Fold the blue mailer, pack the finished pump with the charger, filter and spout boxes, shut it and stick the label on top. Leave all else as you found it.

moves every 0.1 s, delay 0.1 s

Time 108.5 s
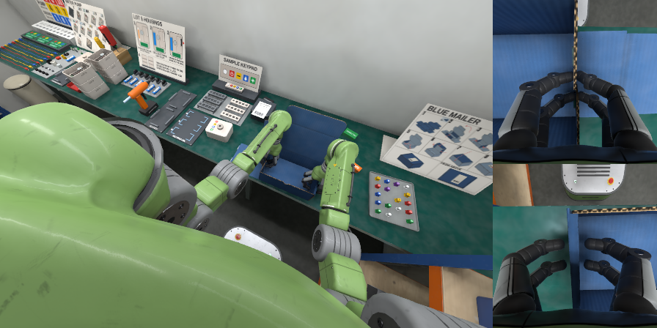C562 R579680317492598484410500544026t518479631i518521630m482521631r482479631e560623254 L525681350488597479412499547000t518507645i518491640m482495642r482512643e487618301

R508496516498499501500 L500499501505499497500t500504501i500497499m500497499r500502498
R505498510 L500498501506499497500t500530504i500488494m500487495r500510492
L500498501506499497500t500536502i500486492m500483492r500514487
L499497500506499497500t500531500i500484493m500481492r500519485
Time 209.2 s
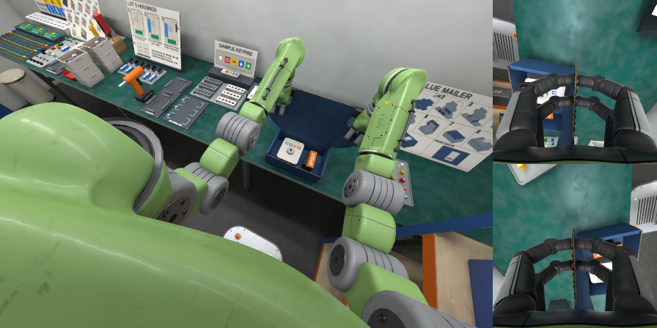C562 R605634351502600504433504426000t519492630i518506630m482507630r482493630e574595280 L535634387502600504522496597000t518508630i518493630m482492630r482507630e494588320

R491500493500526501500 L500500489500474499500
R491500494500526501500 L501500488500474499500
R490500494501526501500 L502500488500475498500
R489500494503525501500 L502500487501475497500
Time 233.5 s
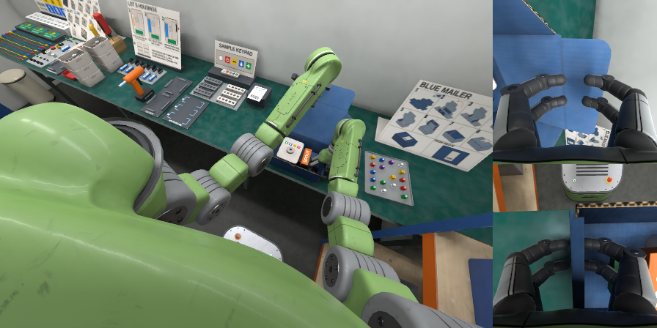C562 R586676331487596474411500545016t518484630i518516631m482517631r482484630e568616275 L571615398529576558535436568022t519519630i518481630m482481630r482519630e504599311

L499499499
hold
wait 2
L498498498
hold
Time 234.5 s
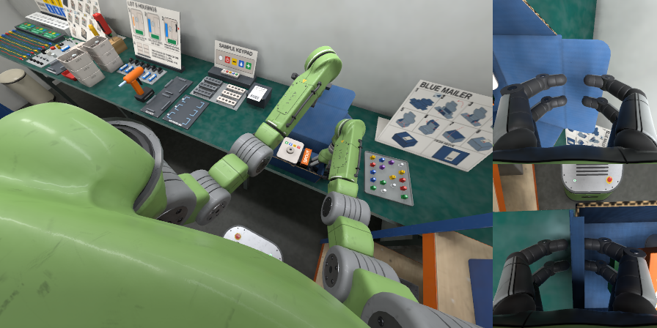C562 R586676331487596474411500545016t518484630i518516631m482517631r482484630e568616274 L570615398529577557533436570022t519519630i518481630m482481630r482519630e503599311

L480497493485479487500m500497500
L480497494485478486500
L480498494484477487500
L480499494484477488500e492494504
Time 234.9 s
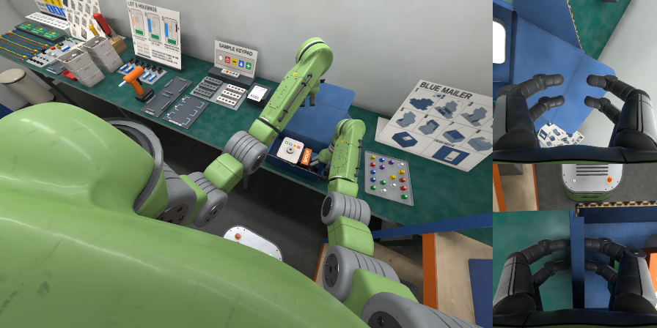C562 R586676331487596474411500545016t518484630i518516631m482517631r482484630e568616274 L562614395528583549495451587030t519523630i518477630m482477630r482523630e500597311

L480501493484477489500e492496505
L480502493485477489500
L480503494485476490500
L480505494484475491500
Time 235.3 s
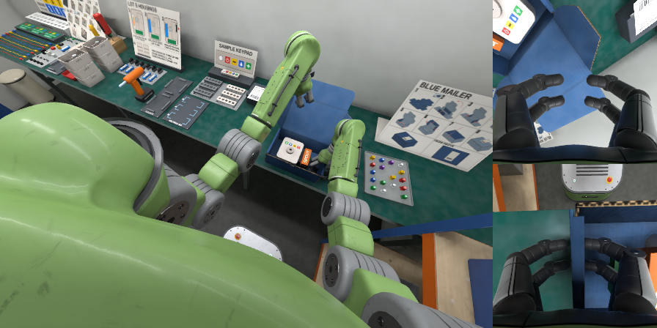C562 R586677331487596474411500545016t518484630i518516631m482517631r482484630e568616274 L553615392528588539457476587030t519523630i518477630m482477630r482523630e495596312

L480506493484475492500
L480507493485476493500
L482506494487478494500
L485506495488481495500
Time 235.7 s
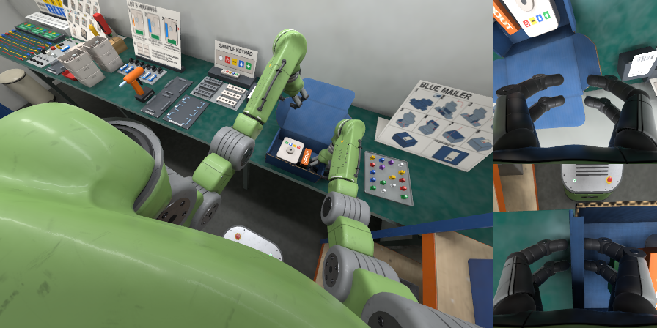C562 R586676331487596474411500545016t518484630i518516631m482517631r482484630e568616274 L545618389526592528426501567030t519523630i518477630m482477630r482523630e491593312

L492503496493489497500
L497500498
hold
L500499499500500500500
hold
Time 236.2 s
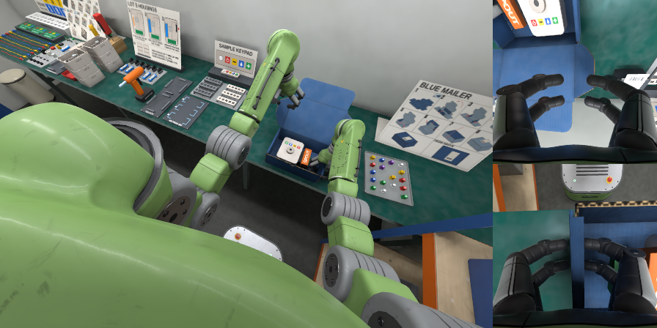C562 R586676331487596474411500545016t518484630i518516631m482516631r482484630e568616274 L542620388526593524417509556030t519523630i518477630m482477630r482523630e489592312

L498500500500501499500
L492504507498506497500
L486508514496511494500
L483510518496513491500
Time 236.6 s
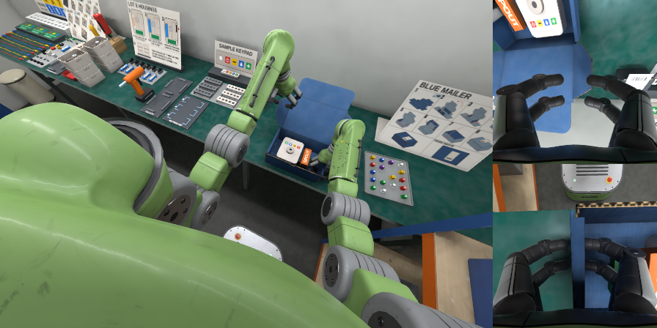C562 R586676331487596474411500545016t518484630i518516631m482517631r482484630e568616275 L540621391531593520421513560030t519523630i518477630m482477630r482523630e487592314

L485513517497513491500
L496516508498508495500
L509519499499503498500
L516520494501499500500
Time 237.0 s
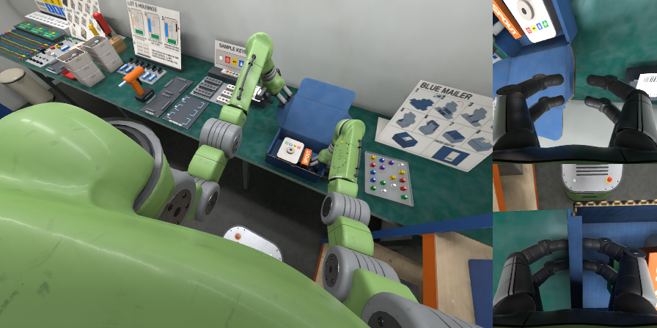C562 R586676331487596474411500545016t518484630i518516631m482517631r482484630e569616274 L537628396542590510433523570030t519523630i518477630m482477630r482523630e483592320

L518519493502496502500
L517516492503493505500
L515513492503491506500
L509507494503494503500
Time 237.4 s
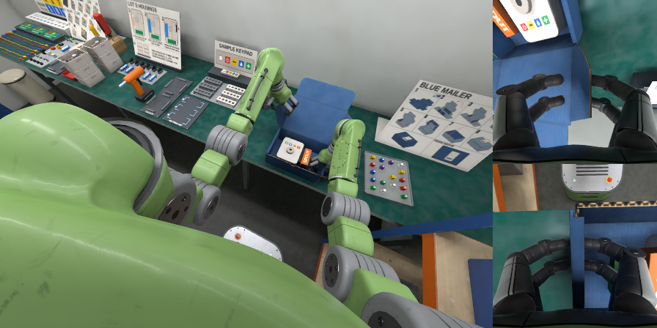C562 R586676331487596474411500545016t518484630i518516631m482517631r482484630e568616274 L544636394537592515427518566030t519523630i518477630m482477630r482523630e486597317

hold
L500500498500499500500
L500499499
hold
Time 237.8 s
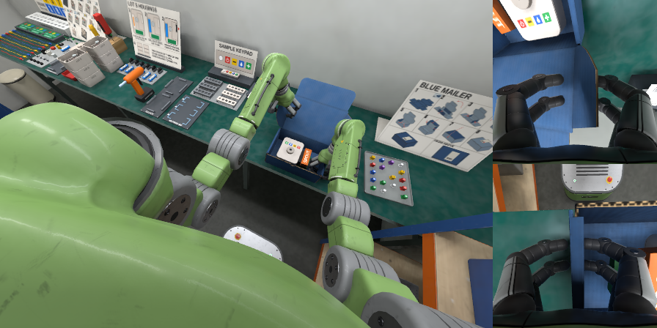C562 R586676331487596474411500545016t518484630i518516631m482517631r482484630e568616274 L546637393534592518424516563030t519523630i518477630m482477630r482523630e488599315

Lt500500501
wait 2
L500500498
Lt500500499
L500499499
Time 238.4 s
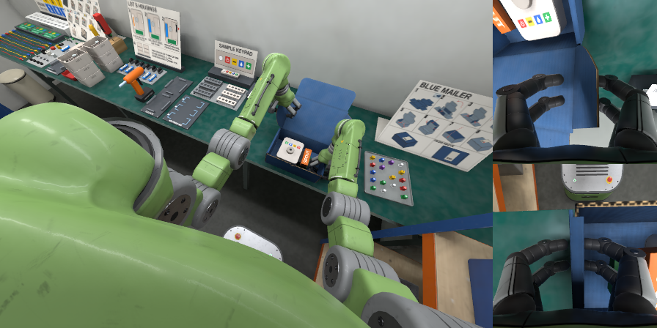C562 R586676331487596474411500545016t518484630i518516631m482517631r482484630e568616274 L546637393534592518424516563030t519523631i518477630m482477630r482523630e488599315

Lt500499499
hold
R500500498 Lt500495500i500505500m500505500r500495500
R500502498499500501500 Lt500499500
R499503498498500501500 Lt500501500m500505500
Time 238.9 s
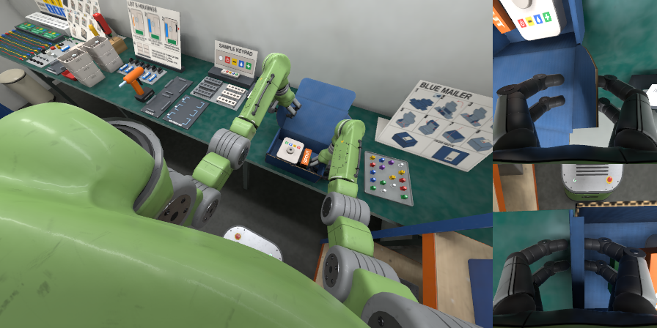C562 R586677331487596474411500545016t518484630i518516631m482517631r482484630e568616274 L546637393534592518424516563026t519521631i518479630m482479631r482521630e488599315

R500503498497500501500 Lt500502500i500505500m500505500r500495500
R500503498497500501500 Li500505500m500505500r500495500
R500503498497500501500 Li500505500m500505500r500495500
R500504498498500501500 Li500505500m500505500r500495500
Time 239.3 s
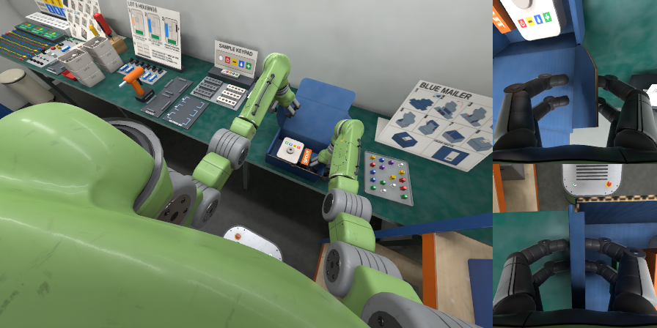C562 R586678331485594470411500545016t518484630i518516631m482516630r482484630e569615277 L546637393534592518424516563022t519523631i518485630m482485631r482515630e488599316

Li500505500m500505500r500495500
R500504497498500501500 Li500505500m500505500r500501500
Rm500501501 Li500505500m500505500
Li500505500m500505500
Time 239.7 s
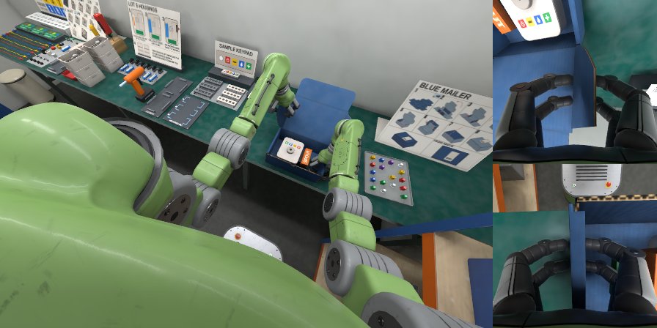C562 R586678331485594470411500545016t518484630i518516631m482516630r482484630e570615277 L546637393535592518424516563016t519523631i518490630m482491631r482513631e489599316

Rm500501502 Li500505500m500505500
Lt500489496i500509494m500509494r500489494
Lt500481492i500517487m500517487r500478487
Lt500478488i500522481m500524479r500473481
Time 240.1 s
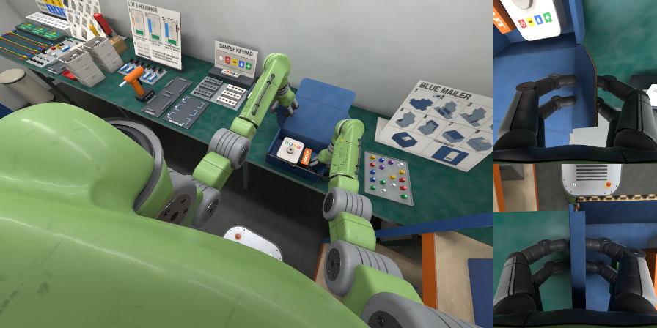C562 R586678331485594470411500545016t518484630i518516631m482516630r482484630e570615277 L546637393535592518424516563004t519518629i518498628m482495630r482512629e489599316

Lt500485492i500518485m500525478r500476483
Rm500501502
Li500520484m500525477
hold
Rm500502503
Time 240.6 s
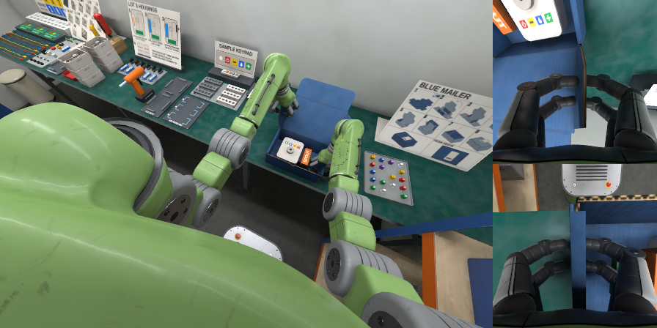C562 R586678332485594470410499545016t518484630i518516631m482516630r482484630e570615278 L546637393535592518424516564000t519513629i518498627m482495630r482510629e489598316

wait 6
L497500498
L496499496
L495500495t499488492i500521482m500525476
Rm500503503 L495500495
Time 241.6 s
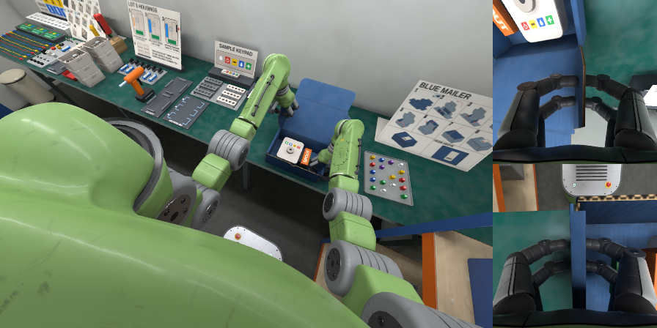C562 R586678332485594470411499545016t518484630i518516631m482516630r482484630e570615278 L546637392535592518425516564000t519513629i518498627m482495630r482510629e488599315

R500506497497500501500
R500507496495500502500
R500509496494500502500m500503504
R500510496494500502500
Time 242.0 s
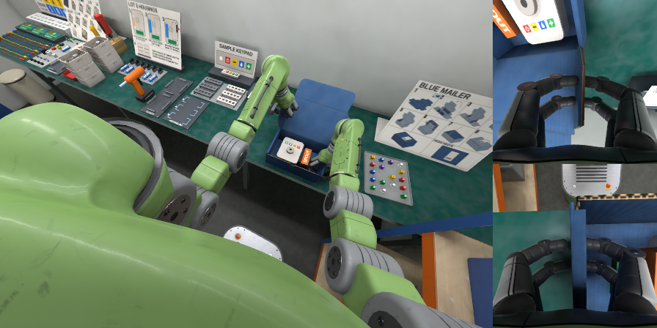C562 R586678332484594469410499545016t518484630i518516631m482516630r482484630e570614279 L545637391535592518425516564000t518513629i518498628m482495630r482511629e488600314

R500512495494500502500 Lt501488493i500521480r500476484
R500513494493500503500
hold
R500514494m500504505
